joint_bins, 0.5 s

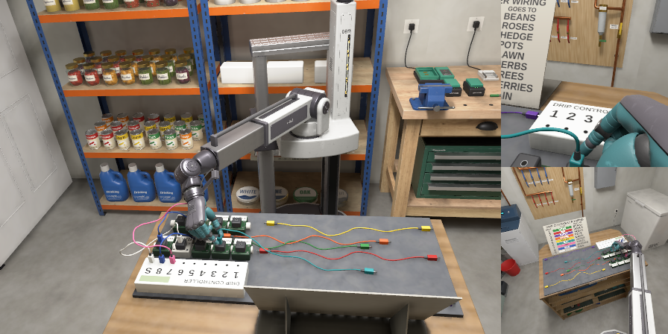R joints 43 94 231 49 -67 -21, 731 -410 82, 29 52 -80, 93 -35 11, 8, tips 16 28 122, 15 68 122, 7 34 81, -8 30 73, -17 31 64. Torso joints 555. Base. Camera 1678 -335 925, -84 4 -54, 9 99 -7

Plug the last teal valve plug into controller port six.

129 132 129 127 125 130 21 128 129 128 128 128 129 127 129 131 128 129 130 128 128 131 128 128 128 128
